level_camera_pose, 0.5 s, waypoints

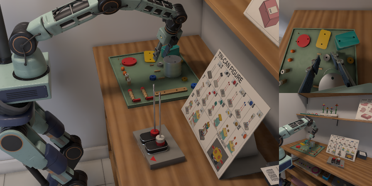R 67 941 1792, -25 89 38, 83 0 56, 45. Base. Camera 1012, -2 54 84, 100 4 0
R517735698475589538583500556045 B500500500

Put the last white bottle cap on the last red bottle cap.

R517744698475589538583500556045
